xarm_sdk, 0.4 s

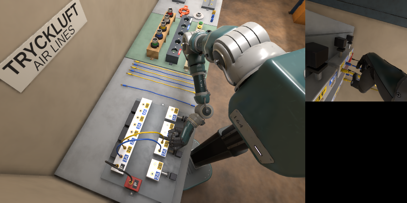R 226 -112 111, 87 -27 -42, 31 95 3, 7, tips 17 31 107, 18 63 108, 6 43 74, -10 40 66, -21 39 59. Base. Camera 366 25 821, -18 -45 -88, -94 35 2
arm.set_servo_cartesian([225.8, -111.5, 111.0, 175.5, 65.0, 157.7])
arm.set_gripper_position(62)
arm.move_thumb(17.3, 31.3, 106.5)
arm.move_index(17.7, 63.4, 108.1)
arm.move_middle(5.8, 43.2, 73.8)
arm.move_ring(-9.7, 40.1, 65.6)
arm.move_little(-21.1, 38.8, 59.3)
base.move(0.0, 0.0, 0.0)

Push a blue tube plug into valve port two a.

arm.set_servo_cartesian([227.9, -109.2, 110.4, 176.0, 64.9, 158.1])
arm.set_gripper_position(66)
arm.move_thumb(17.3, 31.2, 106.6)
arm.move_index(17.4, 63.4, 107.9)
arm.move_middle(6.2, 43.3, 73.7)
arm.move_ring(-9.7, 40.1, 65.7)
arm.move_little(-20.8, 38.8, 59.3)
base.move(-17.9, -22.4, 0.6)
